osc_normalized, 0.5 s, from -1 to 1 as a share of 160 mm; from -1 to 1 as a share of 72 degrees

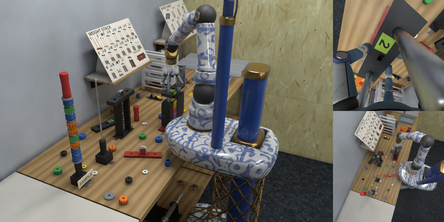R 336 -206 230, 2 3 -100, 100 3 2, 53, tips 0 -48 147, 17 17 145, -26 16 146. Base. Camera -383 1286 955, 40 -79 -46, -90 -45 0

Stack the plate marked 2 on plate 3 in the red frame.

[0.001, -0.002, -0.199, 0.000, 0.000, 0.000, 0.47, 0.000, 0.000, 0.000, 0.000, 0.000, 0.000, 0.000, 0.000, 0.000, 0.000, 0.000, 0.000]
